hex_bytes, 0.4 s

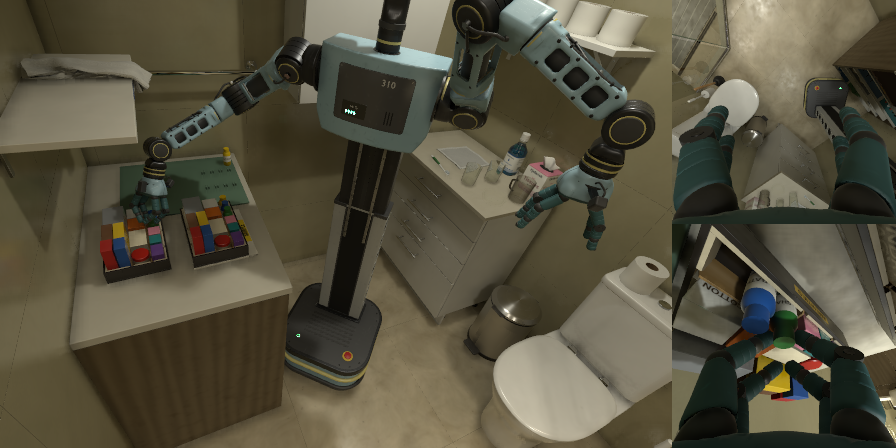R -491 769 856, -12 88 -46, 95 -2 -30, 17, tips 18 -16 130, 19 17 131, -19 8 128, -19 -9 128. L 496 402 539, 0 100 0, -94 0 35, 112, tips 19 66 131, 19 -66 131, -19 -66 131, -19 66 131. Base. Camera 863, 8 64 77, 99 -13 0

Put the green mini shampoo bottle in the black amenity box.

808802810800800800FA58007C6819800854821800800800800800800800800800800800800000800800800800800800800800800800800800800800800
